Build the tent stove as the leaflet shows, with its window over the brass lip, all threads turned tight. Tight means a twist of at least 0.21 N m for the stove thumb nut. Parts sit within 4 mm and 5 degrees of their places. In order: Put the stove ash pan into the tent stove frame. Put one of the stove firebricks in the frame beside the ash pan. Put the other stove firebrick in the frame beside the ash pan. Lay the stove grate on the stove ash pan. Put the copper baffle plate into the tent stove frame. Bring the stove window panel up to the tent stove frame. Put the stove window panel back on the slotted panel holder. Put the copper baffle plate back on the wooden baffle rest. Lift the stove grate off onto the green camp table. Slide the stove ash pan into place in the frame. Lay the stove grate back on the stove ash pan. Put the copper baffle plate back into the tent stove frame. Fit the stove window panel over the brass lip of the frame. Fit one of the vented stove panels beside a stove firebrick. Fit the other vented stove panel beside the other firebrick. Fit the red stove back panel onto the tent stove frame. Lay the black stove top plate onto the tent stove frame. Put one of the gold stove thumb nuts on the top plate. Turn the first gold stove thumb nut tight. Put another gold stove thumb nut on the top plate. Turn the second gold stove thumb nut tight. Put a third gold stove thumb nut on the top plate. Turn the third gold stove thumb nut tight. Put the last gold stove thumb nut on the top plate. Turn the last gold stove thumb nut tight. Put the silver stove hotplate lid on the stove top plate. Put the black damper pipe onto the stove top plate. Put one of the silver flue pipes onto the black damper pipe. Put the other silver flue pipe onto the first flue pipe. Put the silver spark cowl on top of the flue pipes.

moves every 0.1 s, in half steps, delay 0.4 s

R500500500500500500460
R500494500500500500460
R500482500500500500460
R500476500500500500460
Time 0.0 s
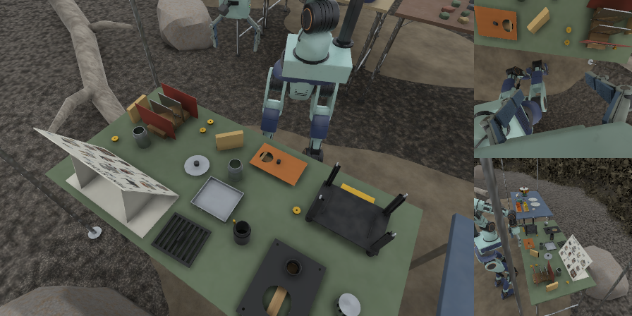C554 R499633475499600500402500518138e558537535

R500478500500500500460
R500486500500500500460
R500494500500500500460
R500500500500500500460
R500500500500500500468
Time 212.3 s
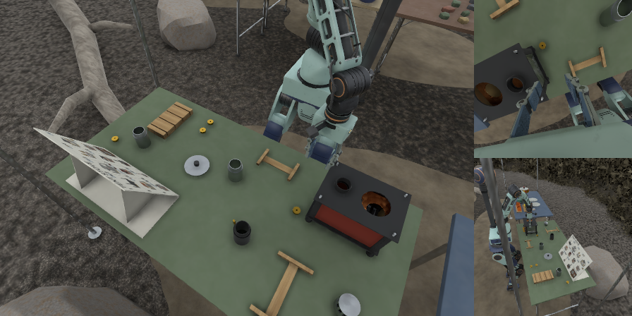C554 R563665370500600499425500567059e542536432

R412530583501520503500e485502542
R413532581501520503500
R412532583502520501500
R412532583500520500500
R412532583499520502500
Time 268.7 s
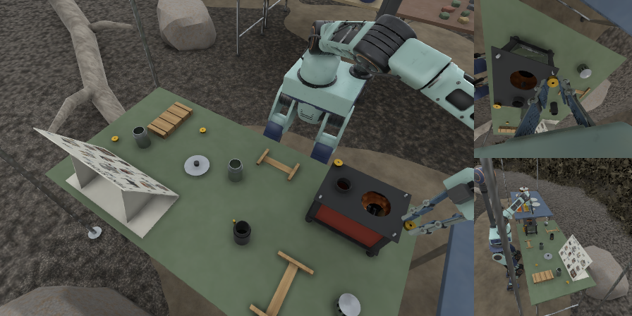C554 R614658311465594497508500400025e580576376

R498516499
R502516501
R500516500
R500516500
R500514500
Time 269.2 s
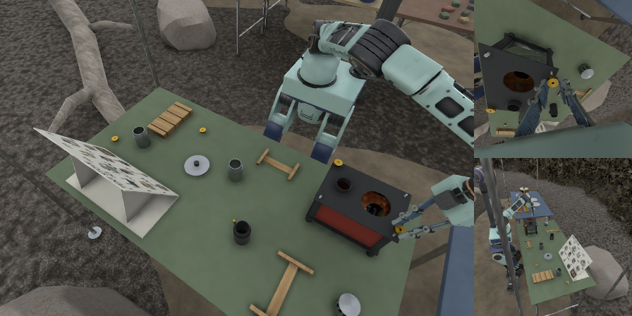C554 R611664310465594497508499400025e577577375

hold
hold
hold
R500504500
R500508500
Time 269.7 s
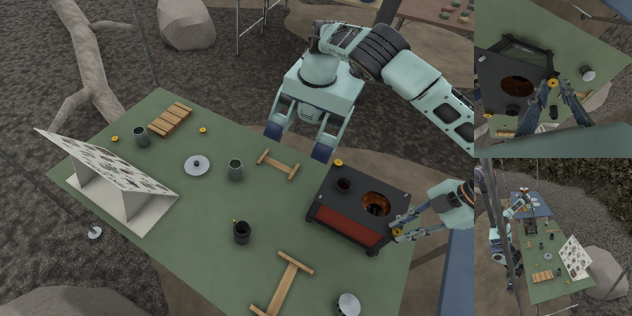C554 R611668310464593497508499400025e578579374

hold
hold
R500502500500500500512
hold
hold
hold
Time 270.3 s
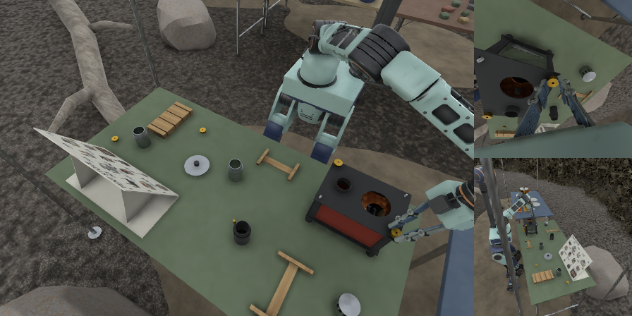C554 R611669310465593496508499400025e578579374

R499500502501500498500
R497500501502500492500
R498500499501500485500
R496502498501500476500
R497502501502500470500
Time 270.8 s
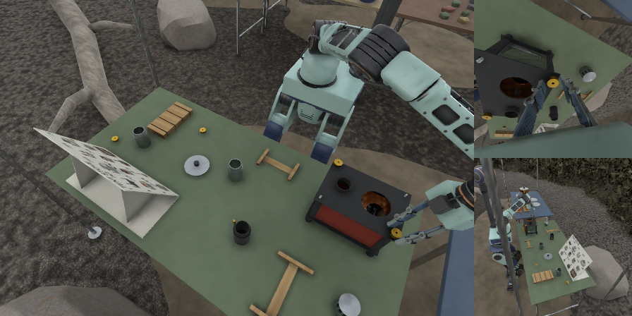C554 R611669310465593496508499400037e578580374

R496502500503500468500e430504509
R498500499502500470500
R498502499501500476500
R498500499501500485500
R500500500502500492500
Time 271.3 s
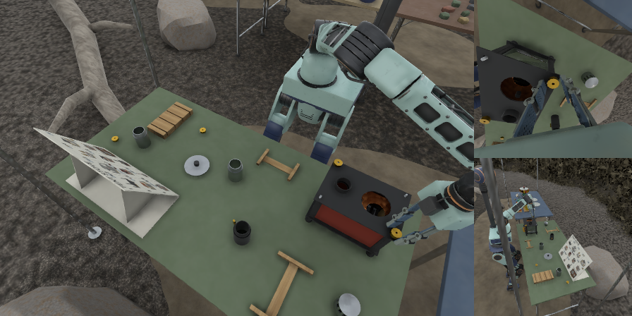C554 R610670310481598498508500400037e567578375

hold
hold
hold
R500500500500500500477
hold
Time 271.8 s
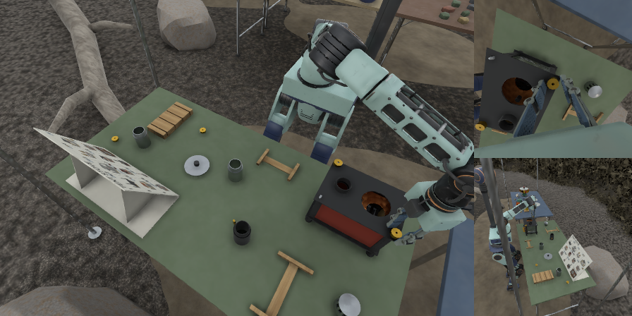C554 R610670310499600500508500400037e556580377

hold
hold
hold
hold
R500502500500514500500
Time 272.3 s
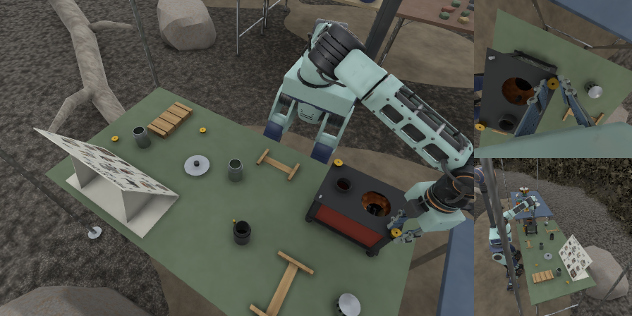C554 R610670310500600500508500400025e556580377

R500502500500536500500
R500502500500560500500e505490503
R500502500500582500500
R500502500500596500500
R499502502501600503500e515484506
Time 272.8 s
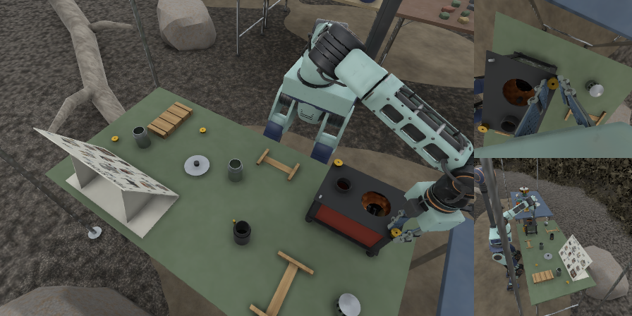C554 R610670310500600500501500400025e556580377

R499502502502602501500
R499502502502602501500
R501502503502600501500
R501502503502600501500e519486503
R501502503502602501500
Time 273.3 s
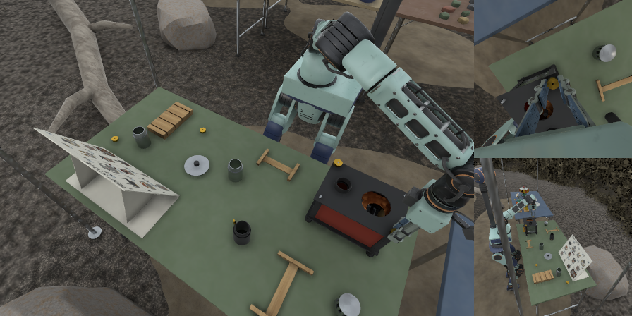C554 R610670310500600499428499431025e559575378

R501502503502600501500
R501504503502600501500
R501504503502602501500e521488502
R501504503502600501500
R501504503502602501500
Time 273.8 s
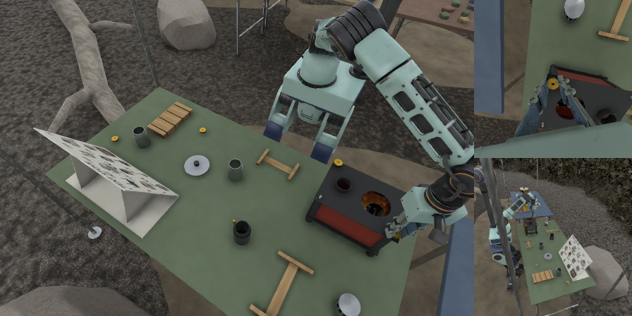C554 R609670310500600499402500518025e564570380

R501504503502600501500
R501504503502600501500e523494503
R502504501502600501500
R502504501502602501500
R502504501502592501500
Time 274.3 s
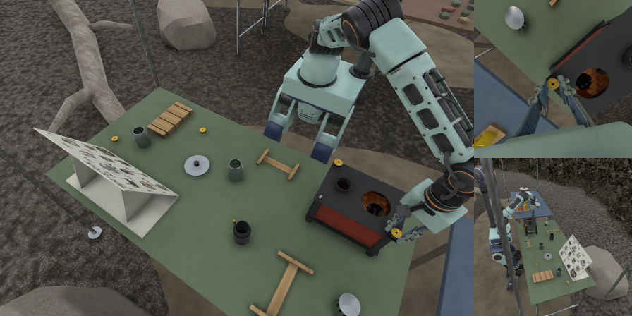C554 R609670310500600499457501590025e571566382

R500504500502574501500
R500504500503550499500
R500504500503524499500
hold
hold
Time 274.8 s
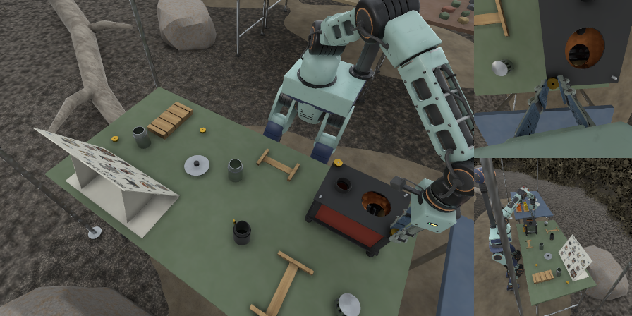C554 R609670310500600499543501590025e577563384

R500504500502496501512
R500504500502488501500
R500504500500474500500e487506495
R500500500500456500500
R499498502501430498500
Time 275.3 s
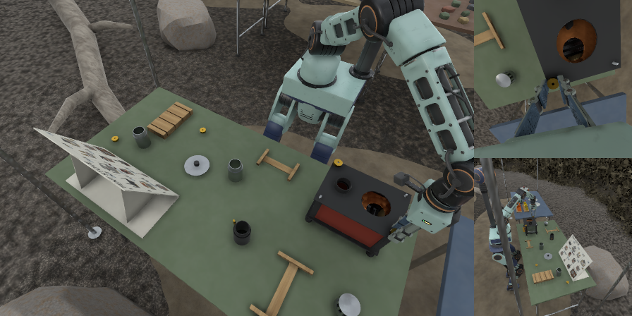C554 R609670310500600499558501582025e579562384

R502498501501408498500
R500500500500398500500
R501500498498396499500e471514491
R500500500501396498500
R498500499501398498500
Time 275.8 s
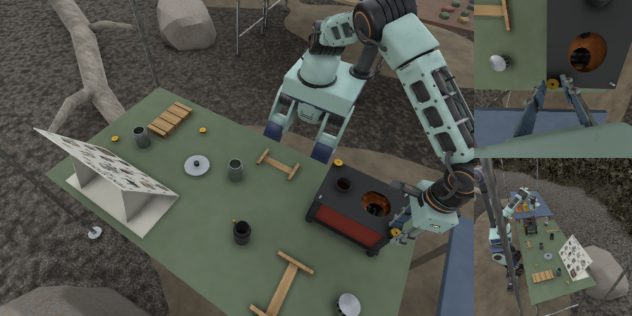C554 R609670310499600500518500598037e576564383

R502500501498396499500
R502500501498396499500e474516493
R500498500500394500500
R499500497500394500500
R500500500501396498500
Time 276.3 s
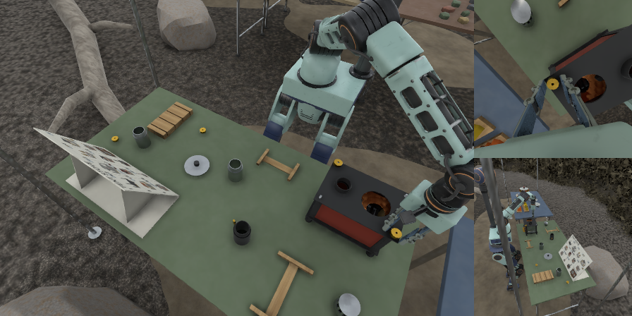C554 R609670310500600500430500571037e570567381

R500500500501396498500e477522492
R500500500500396500500
R502500501498398499500
R502500501500396500500e480520494
R500500500500394500500
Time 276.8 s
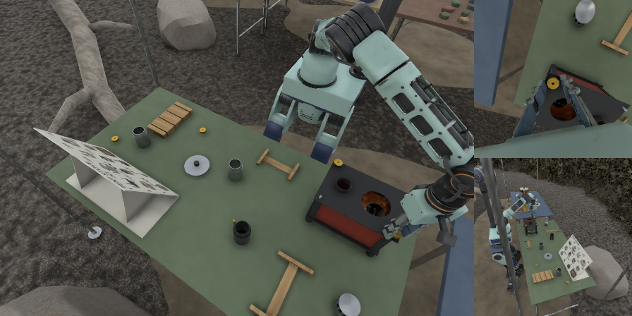C554 R609670310500600500402500481037e564571379

R498502499500396500500
R500500500498396499500e482520495
R500500500500396500500
R500500500500394500500
R502500501500394500500e487522495
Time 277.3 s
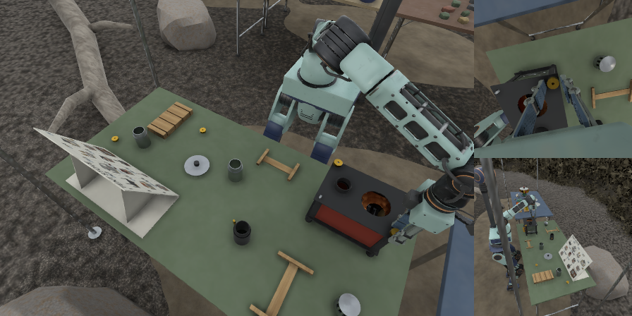C554 R609670310499600500460499408037e558577377

R500500500500396500500
R498500499501398498500
R501498498501398498500e488520496
R500500500498396499500
R500500500498398499500
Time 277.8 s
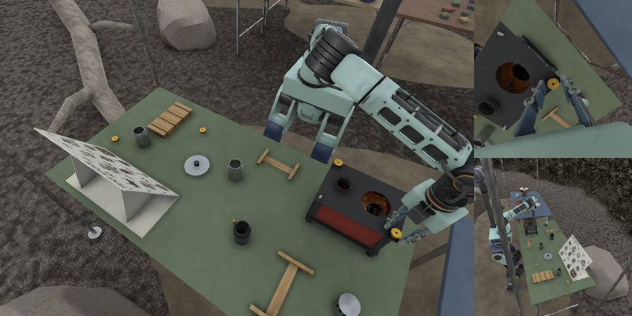C554 R610670311499600500554500416037e555582376

R500500500500412500500e492516498
R500500500500432500500
R500502500500462500500
hold
hold
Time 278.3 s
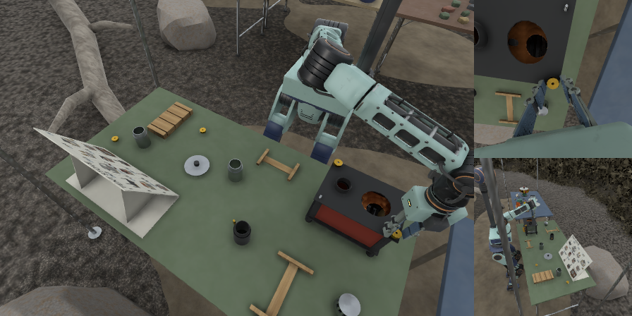C554 R610670310500600500600500494037e552587375

hold
R500498500500500500477
hold
R500500500
hold
hold
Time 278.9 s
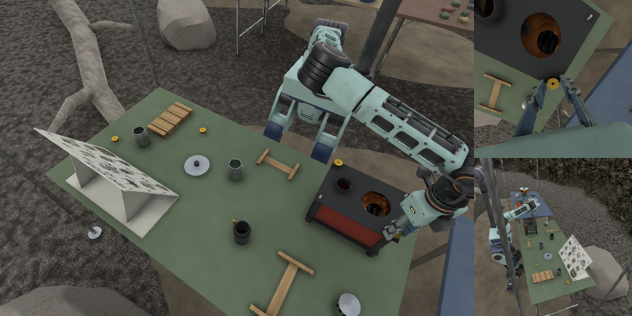C554 R609671310499600500598501517037e551589375

hold
R500500500500512500500
R500500500500536500500
R500502500500562500500e504494500
R500502500500584500500
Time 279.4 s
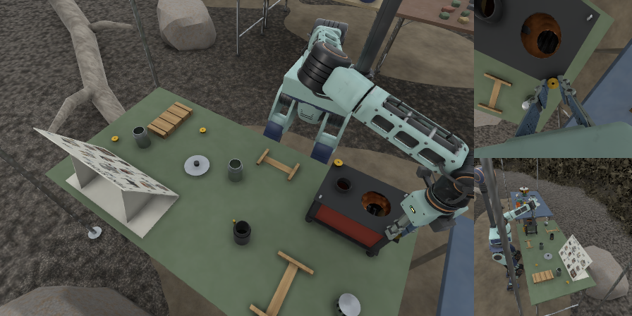C554 R609670310499600500598501518025e551589375

R500502500500598500500
R500502500502602501500e510484503
R500502500502604501500
R500502500502604501500e510484503
R502502501501604503500
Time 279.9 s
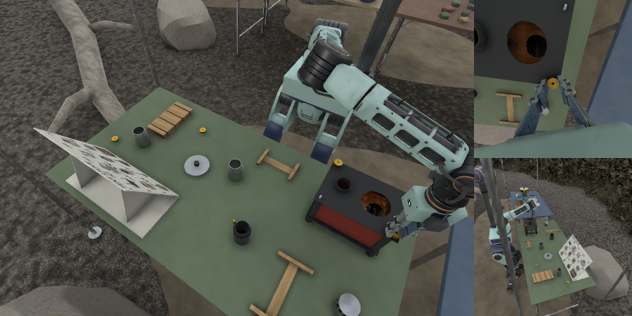C554 R609670310500600500597500475025e552587375

R502502501502604501500e514482503
R500502500502604501500
R500502500502602501500e514484503
R502502501502604501500
R502502501502606501500
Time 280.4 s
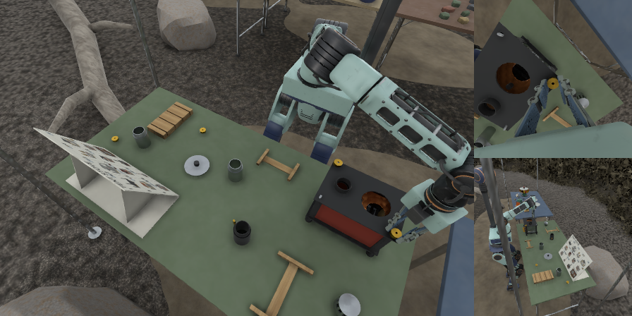C554 R609670310500600499535500406025e555581376

R502502501502604501500e516486504
R500502500502602501500
R500502500502604501500
R500502500502604501500
R502502501502604501500e518486505
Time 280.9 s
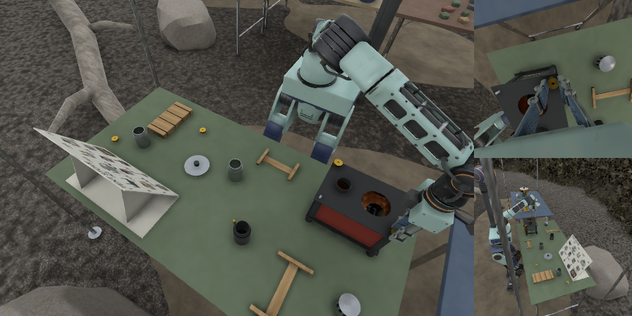C554 R609670310500600499442499419025e559576378

R502504501502604501500
R502504501500604500500
R499504502502602501500
R499504502502602501500e522488505
R499504502502604501500
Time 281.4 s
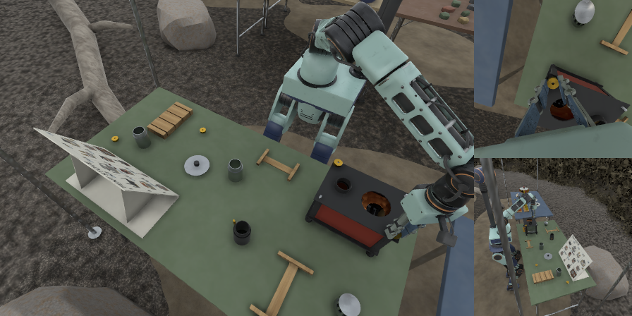C554 R609670310499600499400499501025e564571379

R501504503501604503500
R501504503501604503500e525488504
R499504502502604501500
R499504502502604501500
R499504502502594501500
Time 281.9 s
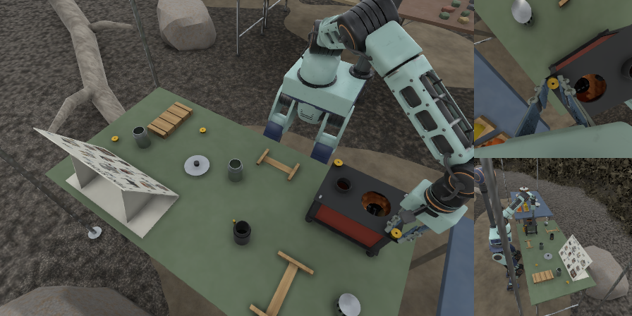C554 R609670310500600500445500583025e570567381

R499504502502580501500
R499504502502552501500
R499504502502522501500
hold
R499504502502500501500
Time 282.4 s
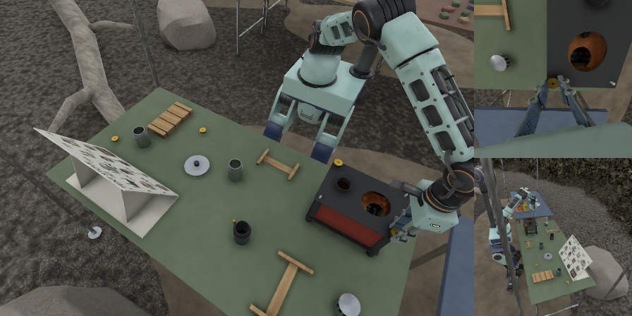C554 R610670310500600499535501594025e576563383

hold
hold
R499504502502494501512
R499504502502488501500
R500504500502474501500e488510494
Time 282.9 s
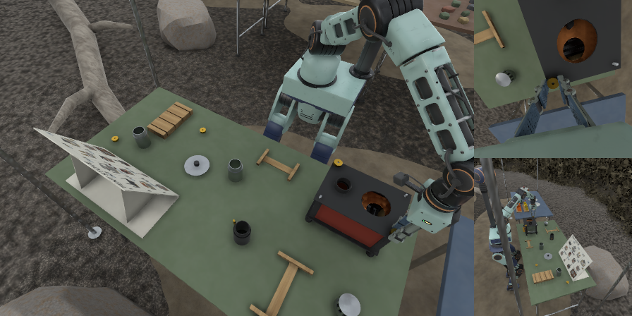C554 R610670310500600499557501582025e579562384

R501500498500456500500
R500500500500430500500
R500498500500408500500
R500498500500398500500
R500500500501396498500e470514493
R502500501501396498500
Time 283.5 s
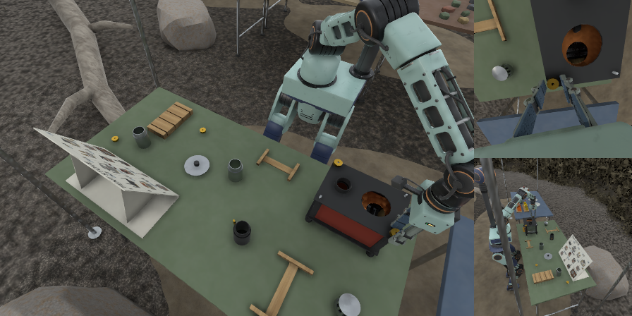C554 R610671310499600500540501592037e577564383

R500500500498398499500
R500500500498396499500e471516494
R500500500500394500500
R498500499500396500500
R500500500501398498500
